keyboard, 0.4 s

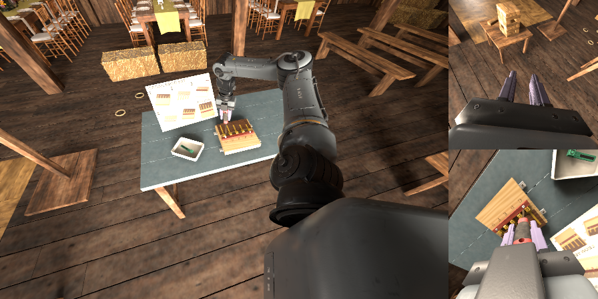R 9 595 675, 0 100 0, -97 0 24, 31. L -341 551 -734, -71 61 35, 45 0 89, 30. Head -81 53. Camera 817, 0 80 60, 100 0 0

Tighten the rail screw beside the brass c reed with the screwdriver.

R> d4 w2 q48 x31
